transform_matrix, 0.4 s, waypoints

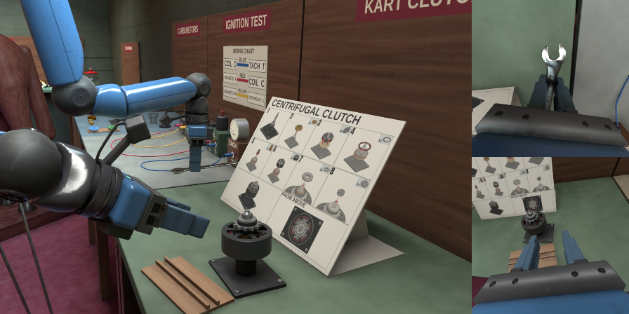R 529 -25 1006, 54 69 -48, 79 -62 0, 44. L 309 519 916, -4 -2 -100, -48 88 0, 19. Base. Camera 744 -508 1234, -28 93 -25, 96 30 2
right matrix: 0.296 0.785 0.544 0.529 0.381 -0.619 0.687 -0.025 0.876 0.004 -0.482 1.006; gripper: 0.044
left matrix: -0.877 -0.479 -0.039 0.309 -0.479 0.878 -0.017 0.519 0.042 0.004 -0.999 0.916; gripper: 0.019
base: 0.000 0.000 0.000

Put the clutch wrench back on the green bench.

right matrix: 0.297 0.785 0.544 0.529 0.382 -0.620 0.686 -0.025 0.875 0.004 -0.483 1.006
left matrix: -0.881 -0.469 -0.059 0.348 -0.468 0.883 -0.026 0.559 0.064 0.004 -0.998 0.871; gripper: 0.006
